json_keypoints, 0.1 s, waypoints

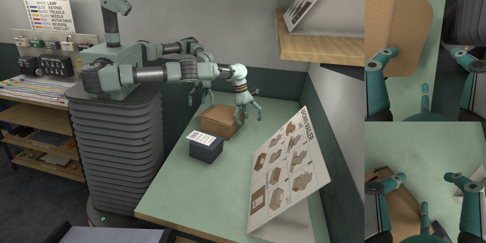R 673 77 78, 35 -13 -93, 15 -97 19, 88, tips 0 -52 146, 45 26 147, -46 25 146. L 417 187 85, 0 -25 -97, -88 -46 12, 115, tips 0 65 147, 58 -34 146, -56 -32 146. Base. Camera 571 -1003 645, -19 85 -49, 98 22 1
{"right": {"points": [631.1, 92.0, 188.9, 665.3, 129.4, 67.4, 681.6, 24.2, 88.0], "thumb": [0.0, -52.2, 146.2], "index": [44.8, 25.6, 146.5], "middle": [-46.5, 25.3, 146.3]}, "left": {"points": [417.0, 217.0, 201.5, 357.3, 156.1, 93.3, 476.1, 218.6, 77.1], "thumb": [0.0, 64.7, 146.9], "index": [58.1, -34.0, 146.1], "middle": [-56.1, -32.5, 146.4]}, "base": [0.0, 0.0, 0.000]}

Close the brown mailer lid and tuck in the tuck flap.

{"right": {"points": [629.5, 92.8, 188.7, 665.7, 130.7, 67.6, 681.7, 24.0, 88.9], "thumb": [0.0, -52.1, 147.2], "index": [44.3, 25.6, 146.4], "middle": [-46.5, 25.3, 146.9]}, "left": {"points": [390.2, 214.6, 191.9, 335.1, 162.5, 77.2, 453.3, 226.2, 70.3], "index": [56.0, -33.4, 146.7], "middle": [-55.9, -33.0, 146.3]}, "base": [-0.2, 0.7, -0.001]}
